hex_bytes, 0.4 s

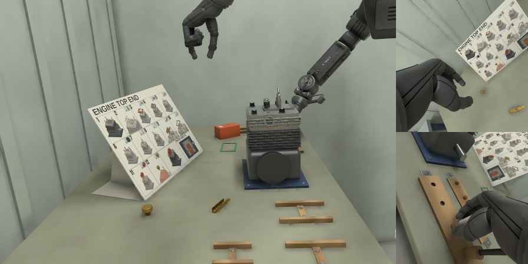R 330 409 1301, 0 100 -1, -91 0 -42, 15, tips 13 25 104, 18 52 105, 4 54 105, -11 48 102, -23 49 92. L 6 48 806, 0 100 0, 90 0 -43, 14, tips 12 -21 104, 13 -59 106, 5 -37 62, -8 -33 55, -18 -33 50. Base. Camera 1184, -2 27 96, 100 8 0

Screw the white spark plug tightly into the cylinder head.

8AC90B43E8097F6731FEB80D8197F17F87F37F4800800800800800800800800800800800800800800800D24800800800800800800800800800800800800800800800800800800
